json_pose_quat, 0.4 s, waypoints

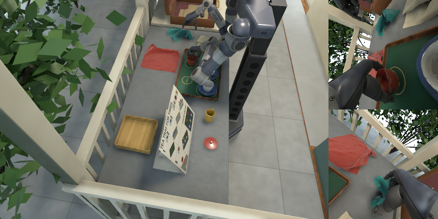R 362 -287 151, 0 0 -100, 100 -1 0, 62, tips 15 -6 124, 15 99 125, 6 44 74, -10 40 66, -21 39 60. L 310 -33 56, 30 30 -91, -70 72 1, 74, tips 15 0 126, 23 -90 126, 6 -89 126, -10 -43 56, -22 -42 51. Base. Camera 321 1305 1270, 9 -57 -82, -99 -15 0
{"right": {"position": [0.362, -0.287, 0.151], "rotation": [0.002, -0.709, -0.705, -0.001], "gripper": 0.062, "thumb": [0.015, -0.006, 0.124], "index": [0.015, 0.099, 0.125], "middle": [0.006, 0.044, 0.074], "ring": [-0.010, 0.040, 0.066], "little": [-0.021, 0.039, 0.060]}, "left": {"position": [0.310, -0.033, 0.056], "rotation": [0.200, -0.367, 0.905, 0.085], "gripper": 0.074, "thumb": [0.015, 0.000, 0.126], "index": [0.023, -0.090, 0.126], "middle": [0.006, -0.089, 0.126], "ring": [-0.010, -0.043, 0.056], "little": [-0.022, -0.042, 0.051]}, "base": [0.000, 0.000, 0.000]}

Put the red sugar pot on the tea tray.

{"right": {"index": [0.015, 0.098, 0.125], "middle": [0.006, 0.044, 0.073], "ring": [-0.010, 0.040, 0.065], "little": [-0.022, 0.039, 0.059]}, "left": {"position": [0.311, -0.032, 0.046], "gripper": 0.060, "thumb": [0.015, -0.015, 0.127], "index": [0.022, -0.080, 0.126], "middle": [0.006, -0.082, 0.125]}}
